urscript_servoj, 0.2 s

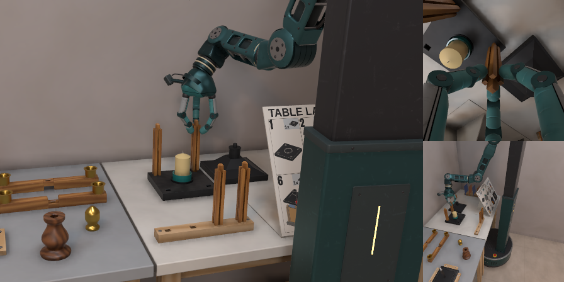R joints -22 16 77 41 -92 92, 412 216 909, -1 1 -100, 38 -92 -1, 19, tips 0 -18 152, 15 9 152, -15 9 153. Torso joints 845. Base. Camera -1012 539 1350, 92 -24 -31, -23 -97 5
servoj([-0.3916, 0.2781, 1.3427, 0.7081, -1.6133, 1.6031])
rq_move(223)
set_thumb([0.000, -0.018, 0.152])
set_index([0.015, 0.009, 0.152])
set_middle([-0.015, 0.009, 0.153])
set_torso([0.845])
set_base([0.000, 0.000, 0.0000])

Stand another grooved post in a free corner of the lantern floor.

servoj([-0.3918, 0.2798, 1.3205, 0.7076, -1.5971, 1.5894])
rq_move(249)
set_thumb([0.000, -0.013, 0.150])
set_index([0.008, 0.004, 0.149])
set_middle([-0.007, 0.004, 0.149])
set_base([0.000, 0.000, -0.0001])
